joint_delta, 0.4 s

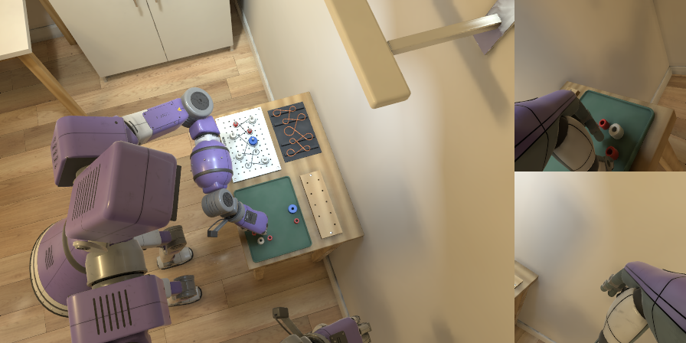R joints 21 117 20 111 102 -61 32, 473 -339 402, 0 0 -100, 100 0 0, 96, tips 15 -12 123, 21 106 124, 4 106 125, -13 107 122. L joints 84 30 -95 123 21 -74 71, 390 -26 43, 0 0 -100, -87 49 0, 13, tips 15 -27 125, 15 -67 125, 6 -43 74, -10 -40 66. Torso joints 433. Base. Camera 333 -258 1298, 9 32 -94, 96 -27 0

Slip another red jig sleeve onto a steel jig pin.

L493498498493491507501501t500500500i500500500m500500500r500500500 B500500500
